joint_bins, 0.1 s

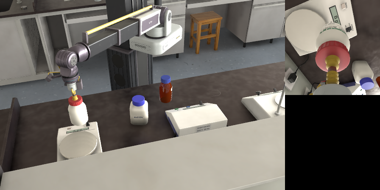R joints 80 99 191 226 0 -99 57, 201 -874 1103, 0 0 -100, -68 73 0, 0. Torso joints 657. Camera 1039 -1507 1837, -49 65 -59, 82 58 -4

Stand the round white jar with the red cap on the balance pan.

126 127 135 135 128 130 124 0 128
